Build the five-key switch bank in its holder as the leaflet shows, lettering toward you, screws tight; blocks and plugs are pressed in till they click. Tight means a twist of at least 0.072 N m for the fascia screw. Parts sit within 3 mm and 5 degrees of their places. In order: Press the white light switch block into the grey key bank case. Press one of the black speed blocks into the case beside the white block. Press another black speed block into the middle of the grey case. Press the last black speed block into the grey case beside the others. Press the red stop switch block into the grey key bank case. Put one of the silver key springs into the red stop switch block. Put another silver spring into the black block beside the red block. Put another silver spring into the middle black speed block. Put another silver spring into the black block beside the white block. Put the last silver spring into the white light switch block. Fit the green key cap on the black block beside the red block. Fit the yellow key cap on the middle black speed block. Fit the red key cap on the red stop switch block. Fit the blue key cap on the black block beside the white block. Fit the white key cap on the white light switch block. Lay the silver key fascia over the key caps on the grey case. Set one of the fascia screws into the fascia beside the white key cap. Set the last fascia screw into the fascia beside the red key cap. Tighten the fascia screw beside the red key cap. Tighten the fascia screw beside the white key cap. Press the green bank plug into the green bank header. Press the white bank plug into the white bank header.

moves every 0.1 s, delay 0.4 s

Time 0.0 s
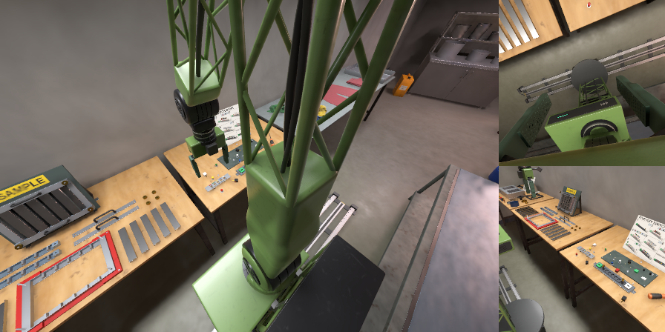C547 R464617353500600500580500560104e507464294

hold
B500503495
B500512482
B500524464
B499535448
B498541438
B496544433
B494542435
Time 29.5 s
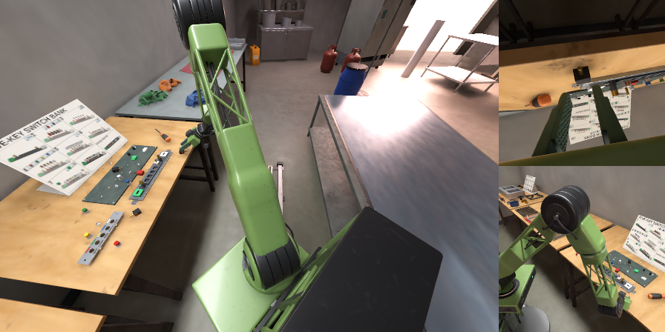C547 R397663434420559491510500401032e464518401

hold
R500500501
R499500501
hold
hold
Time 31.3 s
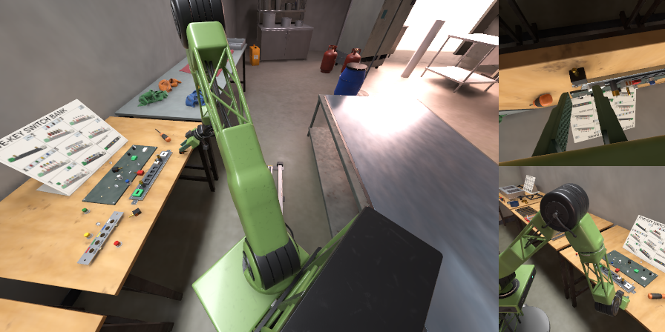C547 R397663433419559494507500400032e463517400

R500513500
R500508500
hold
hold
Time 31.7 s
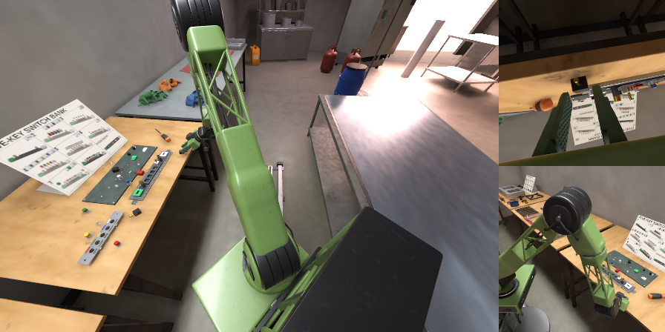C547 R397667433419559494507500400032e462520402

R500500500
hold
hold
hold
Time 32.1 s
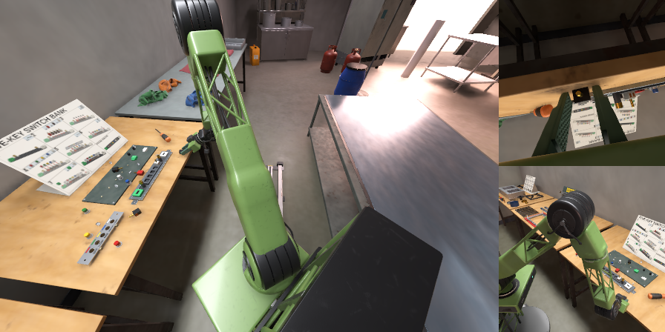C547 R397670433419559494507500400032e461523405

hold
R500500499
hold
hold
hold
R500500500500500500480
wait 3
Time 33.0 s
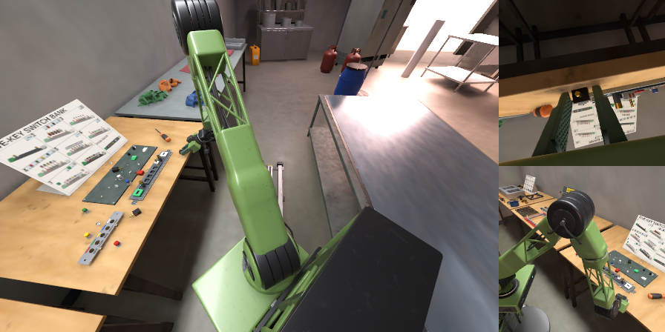C547 R397670432419559494507500400032e461522405

hold
hold
hold
hold
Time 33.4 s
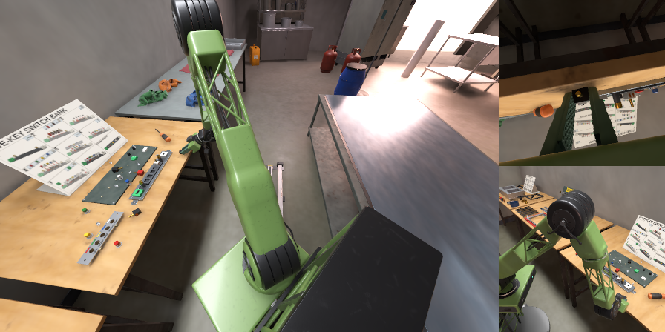C547 R397670432419559494507500400021e461522405

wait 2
R500498501500499499500
R501494503501498497500
R503490506504494493500
R506487511509488486500
R508487515511485482500
R509488516512485481500
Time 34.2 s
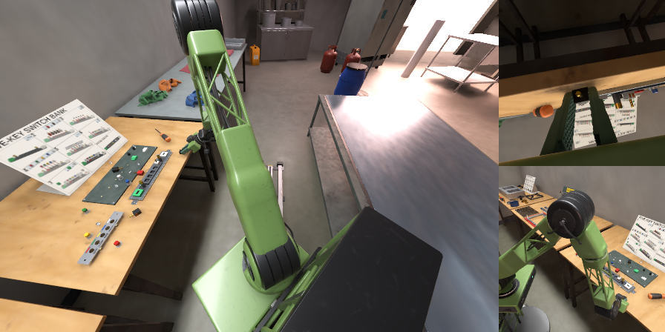C547 R397670433420560494508500400021e462521403

R509491516512485482500
R508492516512485483500
R508494516512486483500
R507494515511487484500
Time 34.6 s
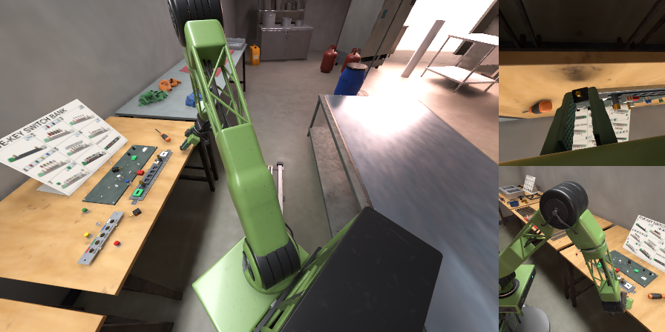C547 R399665437432573490523508403021e463515397

R507494515511487484500
R508495515510487484500
R507495514510487484500
R508495515511487484500
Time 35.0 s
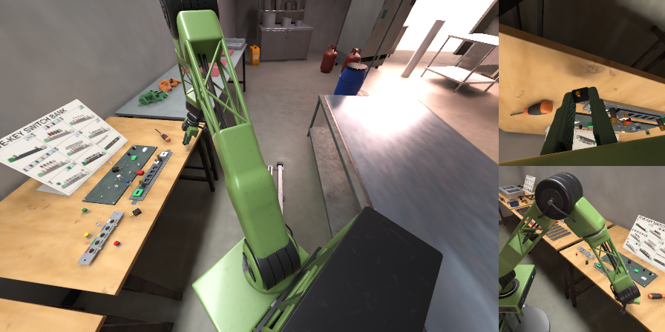C547 R403662443455589491546515413021e461510391

R508495514511487484500
R507495515511486484500
R508494516511486484500
R508494516511486483500
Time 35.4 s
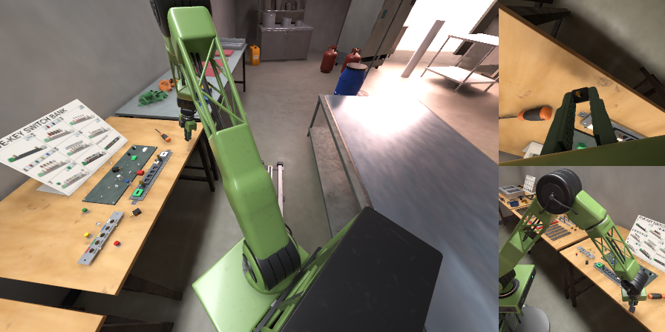C547 R406659451479598500568514428021e455508386

R509493516511486482500
R508493517512486482500
R508493517512485482500
R507494514510487485500
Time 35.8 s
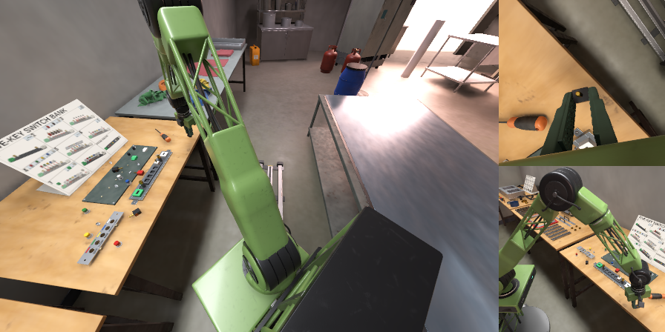C547 R409657457498599512582509443021e452508383

R505496511508491489500
R504498506505495493500
hold
hold
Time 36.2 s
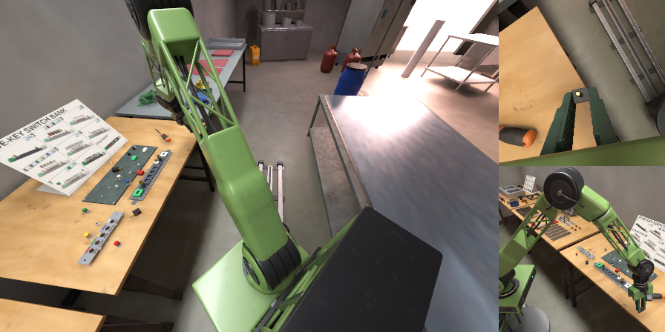C547 R412653464518594530592495462021e446509381

hold
hold
hold
R500501499
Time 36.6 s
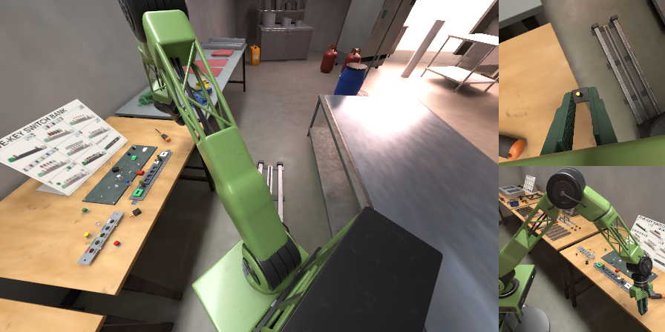C547 R414652467525589539594487470021e444510380

hold
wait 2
B498502502
B492509509
B482520519
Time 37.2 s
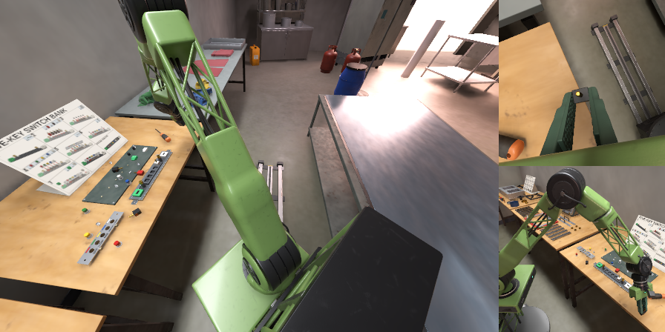C547 R414652467525589539594487470021e444510380

B473532529
B467541537
B464545540
R501499500 B466546539
B472542535
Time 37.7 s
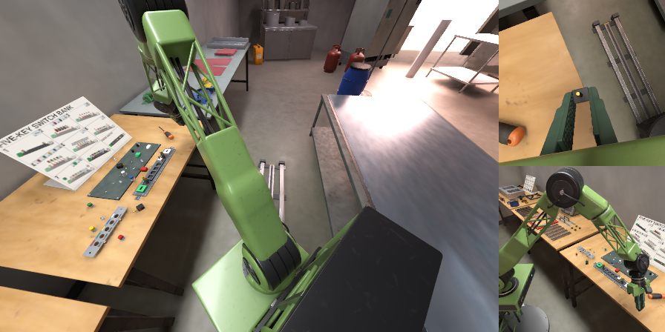C547 R414653467525589539594487470021e444510380

B479532528
B488520517
hold
hold
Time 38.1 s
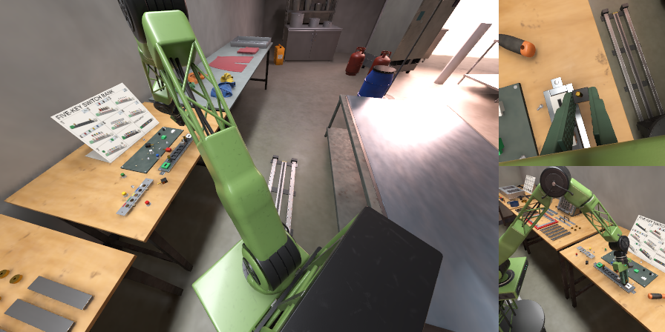C547 R414652467525589539594487470021e442510377

hold
hold
hold
hold
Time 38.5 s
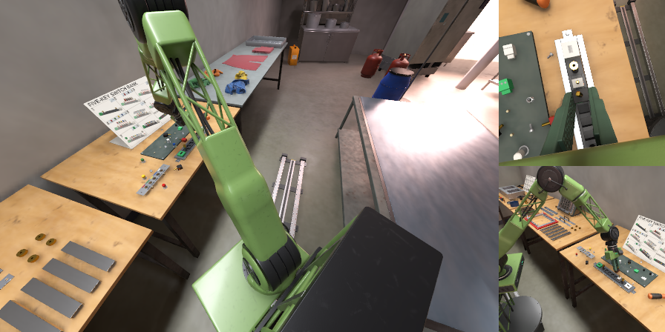C547 R414652467525589539594487470021e444510380

R499506499
R498513498
R496521497
R496525497
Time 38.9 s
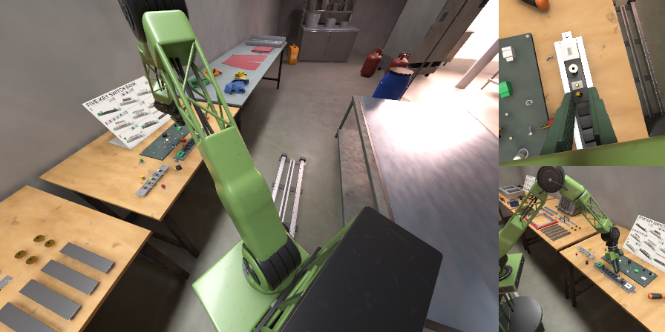C547 R414652467525589539594487470021e444510380

R497522497501499500500
R498516498
R499507498
hold
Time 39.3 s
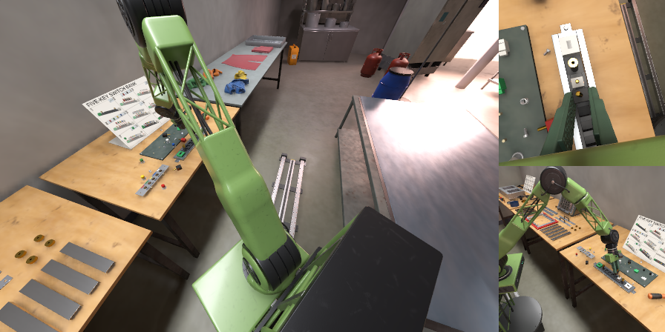C547 R413658466525589539594487470021e442512382

R500500500
hold
hold
hold
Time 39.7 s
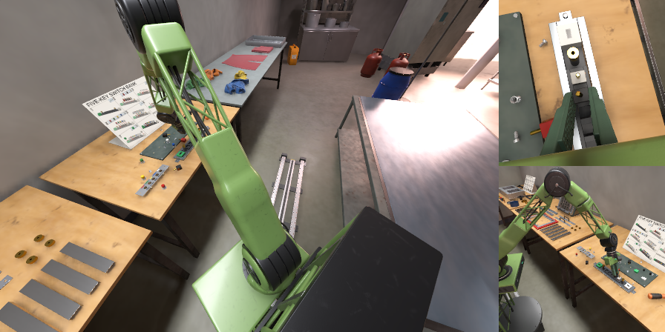C547 R412664465524588540595487471021e439516384

R501499501
hold
hold
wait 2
R499503500499500500500
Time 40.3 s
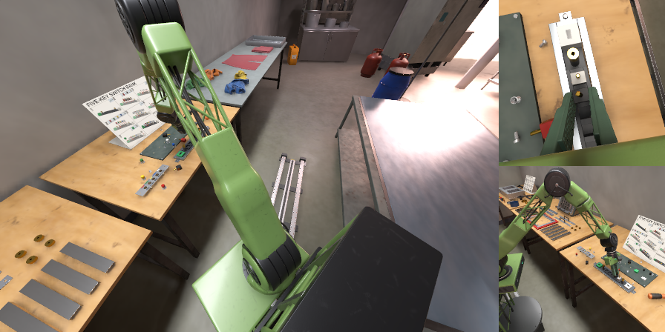C547 R412664466524588540595487471021e439516384

R499505500
R500505501
hold
R499501501
R498500502
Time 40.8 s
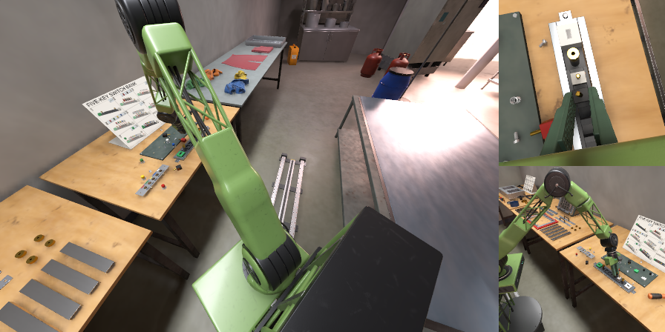C547 R412665466524589539595487471021e439516385

R499500502503500501500
R500501502506500503500
R499502500508500504500
R499503500510500504500
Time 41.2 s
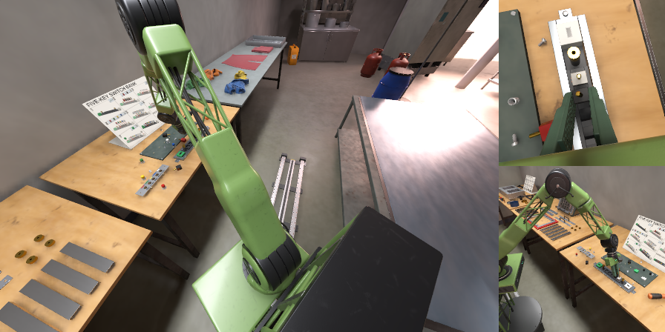C547 R412666466525589539595487471021e438517386

R500504499509500504500
R500505499507500503500
R500505499505500502500
R500505500
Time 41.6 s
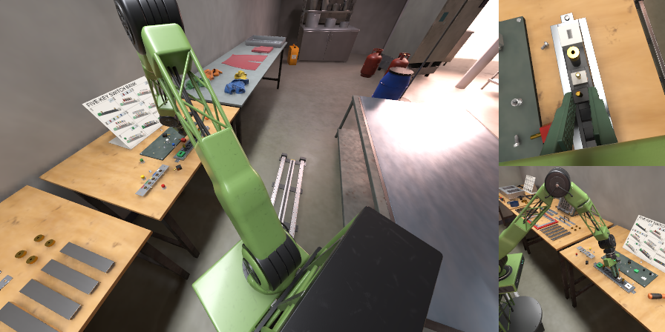C547 R412666467521586547595493469021e438517385

R500505501
R501507501
R501508501
hold
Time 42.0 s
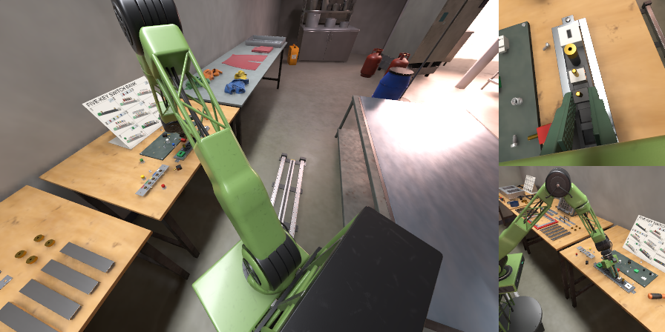C547 R412668466518581555595500469021e437517384

R500506501
R500504500
R500501500
hold
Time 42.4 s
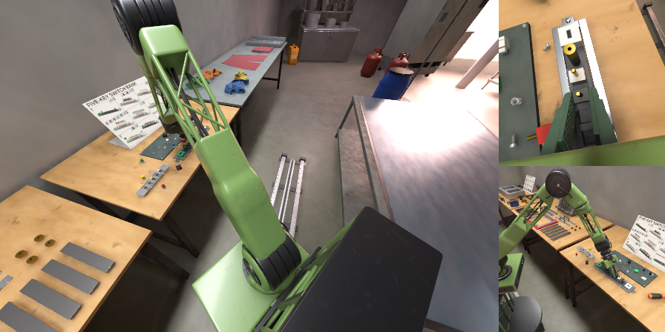C547 R412668466518581556595500469021e436517385

R500501499
hold
hold
R500501500499500501511
hold
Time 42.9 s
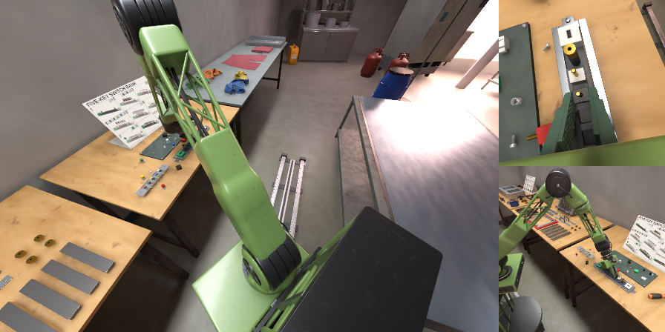C547 R412668466518581556595500469021e437517384

hold
hold
hold
R500497500
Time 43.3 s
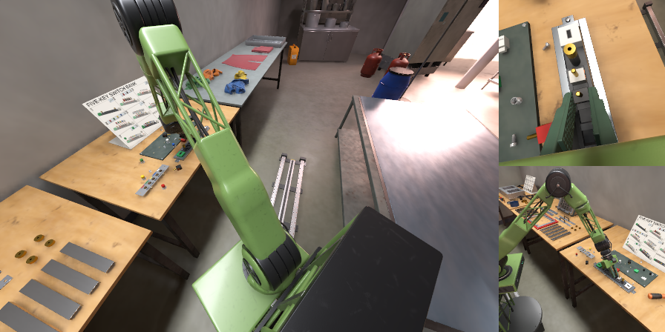C547 R412668466518581556595500469021e437517384

R500492500
R499486493501503499500
R498482483501506499500
R495483468502509499500
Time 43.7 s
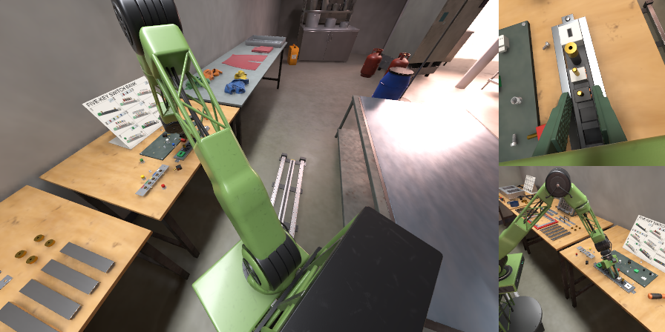C547 R412668466517582555595500469032e437517384

R495487457503513499500
R493492449503516498500
R493493447503517498500
R493497445503517497500
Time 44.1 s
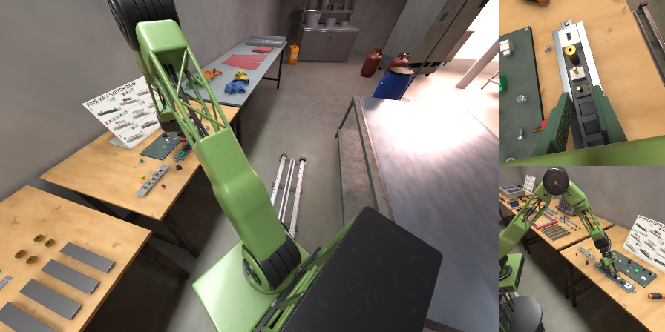C547 R412663462520581555594500465032e437513380

R493502445502517497500
R493507445502517497500
R494509446502517497500
R493511448502517497500
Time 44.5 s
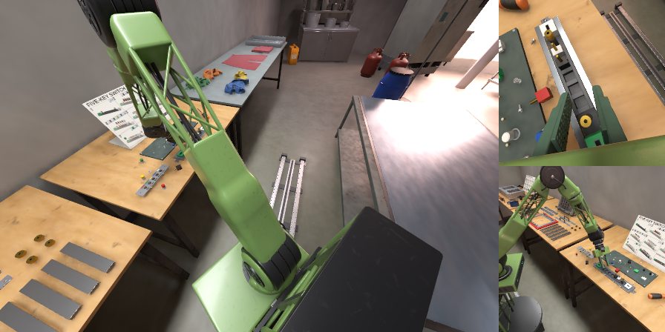C547 R408658440535578553583501444032e427509365

R493510451501516497500
R495508461501512498500
R497506474500508498500
R499503486500505499500
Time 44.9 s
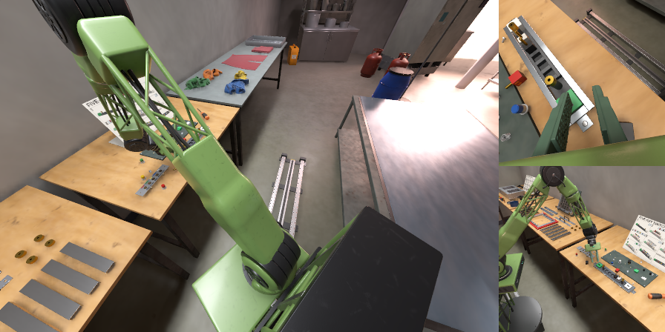C547 R406660419548575546569500428032e419511357

hold
hold
hold
R500504500
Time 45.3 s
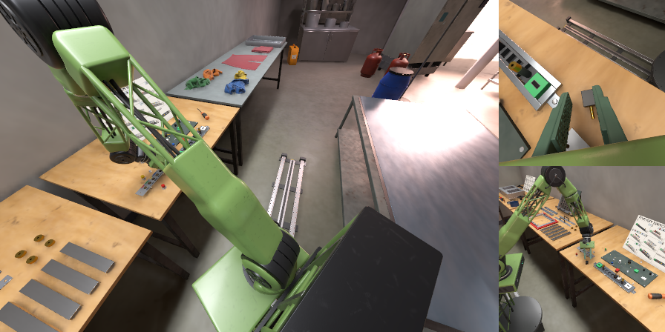C547 R404663403558572538555500417032e410514351

R500508500
R500514501
R501516500500499500500
R501514500
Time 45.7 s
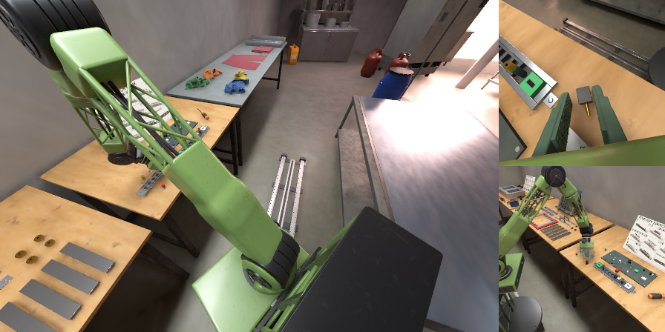C547 R404664401559572537554500416032e410514351

R501508500
hold
hold
hold
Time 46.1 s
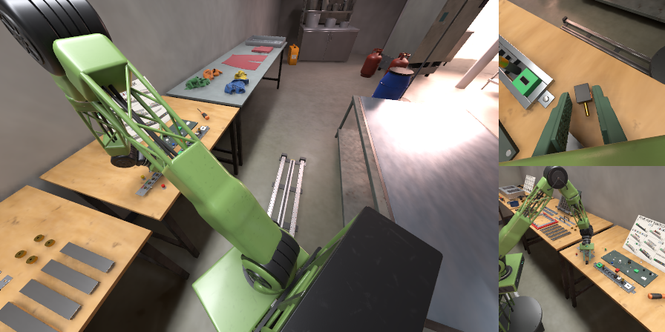C547 R404669402559572537554500416032e407518352

R500500500500500500480
hold
hold
hold
hold
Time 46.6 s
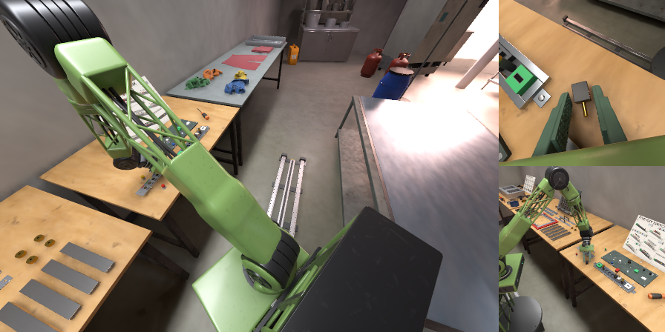C547 R404671402558572538555500416032e406519353

hold
hold
hold
hold
